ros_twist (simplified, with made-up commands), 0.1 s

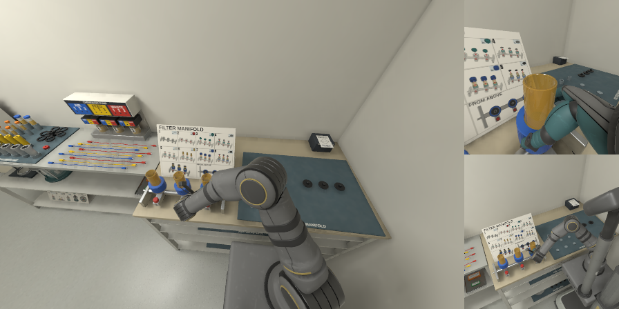R 391 322 922, 57 34 -75, 51 -86 0, 65, tips 12 1 105, 18 78 106, 4 79 105. Base. Camera 19 169 1551, 68 8 -73, 11 -99 0

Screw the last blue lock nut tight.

twist: {linear: {x: 0.000, y: 0.000, z: 0.000}, angular: {x: -0.01, y: -0.01, z: -0.64}}
gripper: {position: 0.049}
thumb: {thumb_x: 0.007, thumb_y: 0.003, thumb_z: -0.010}
index: {index_x: 0.004, index_y: -0.010, index_z: -0.011}
middle: {middle_x: 0.000, middle_y: -0.026, middle_z: 0.000}
cmd_vel: {linear: {x: 0.000, y: 0.000}, angular: {z: 0.00}}
